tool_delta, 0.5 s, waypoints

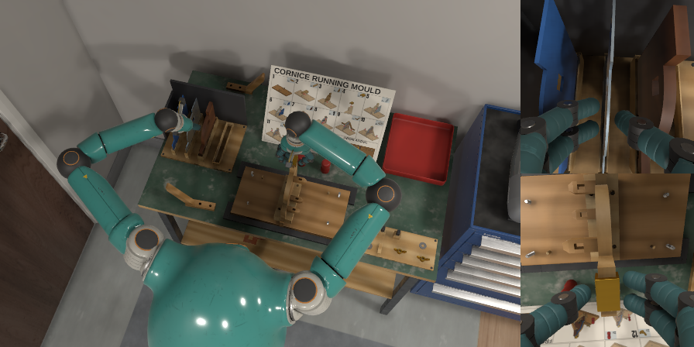R 56 1491 773, -2 100 5, -96 -3 27, 28, tips 0 -23 145, 12 22 147, -12 22 147. L -303 1591 966, 14 88 45, 96 -1 -27, 13, tips 0 15 146, 12 -15 147, -12 -15 147. Base. Camera 1718, -3 90 44, 100 3 0

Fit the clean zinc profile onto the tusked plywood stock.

R507477476486501501501t500501500i500500500m500500500 L500500500500500500487t500489500i500511500m500510500 B500500500
